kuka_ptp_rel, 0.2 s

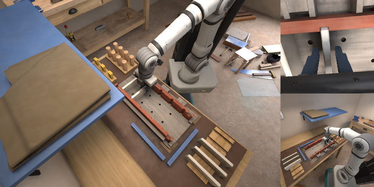R joints 57 5 111 0 64 -9, 293 -354 77, 0 -1 -100, 73 68 0, 30. Torso joints 300. Base. Camera 671 -381 683, -49 0 -87, 2 100 -1

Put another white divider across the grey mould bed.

PTP_REL {A1 -1.02, A2 -1.08, A3 -2.00, A4 -0.01, A5 3.10, A6 -0.48}
